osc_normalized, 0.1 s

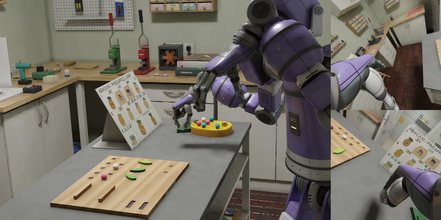R 167 -606 963, 0 0 -100, 83 -56 0, 7, tips 15 31 124, 16 62 125, 7 45 63, -10 43 56. L 427 234 1281, 0 0 -100, -100 0 0, 96, tips 15 12 123, 21 -106 124, 4 -106 125, -13 -107 122. Base. Camera 954 1235 1569, -35 -90 -26, -93 37 -4

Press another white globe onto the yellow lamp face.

[-0.162, -0.077, 0.004, -0.002, 0.004, -0.034, 1.00, 0.000, 0.000, 0.000, 0.000, 0.000, 0.000, 0.000, 0.000, 0.000, 0.000, 0.000, 0.000, 0.000, 0.000, 0.000, 0.000, 0.000, 0.000, -1.00, 0.000, 0.000, 0.000, 0.000, 0.000, 0.000, 0.000, 0.000, 0.000, 0.000, 0.000, 0.000, 0.000, 0.000, 0.000]
